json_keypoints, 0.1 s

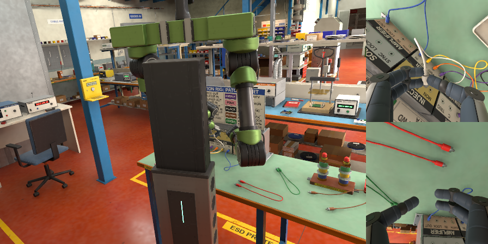R 302 -239 110, 28 0 -96, 0 100 0, 27, tips 0 -23 130, 12 21 130, -12 21 130. L 519 8 175, 44 -27 -85, -23 89 -40, 4, tips 0 8 126, 12 -13 131, -12 -13 132. Base. Camera -1006 -353 838, 88 33 -33, 32 -94 -9
{"right": {"points": [268.6, -239.4, 225.7, 301.7, -262.6, 110.3, 301.9, -215.8, 110.5], "thumb": [0.0, -22.6, 129.5], "index": [11.5, 21.2, 130.0], "middle": [-11.5, 21.4, 130.3]}, "left": {"points": [465.4, 40.5, 277.8, 515.9, 18.2, 170.6, 521.3, -3.0, 180.2], "thumb": [0.0, 8.3, 126.2], "index": [11.5, -12.8, 130.6], "middle": [-11.5, -12.5, 131.8]}, "base": [0.0, 0.0, 0.000]}

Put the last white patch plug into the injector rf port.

{"right": {"points": [268.5, -239.6, 225.7, 301.7, -262.6, 110.3, 301.8, -216.0, 110.5], "thumb": [0.0, -22.4, 129.4], "index": [11.5, 22.0, 130.4], "middle": [-11.5, 21.6, 130.5]}, "left": {"points": [491.9, 53.4, 282.7, 534.6, 29.6, 172.6, 532.8, 10.4, 177.9], "thumb": [0.0, -9.7, 112.3], "index": [11.5, 3.8, 120.2], "middle": [-11.5, 7.5, 118.8]}}
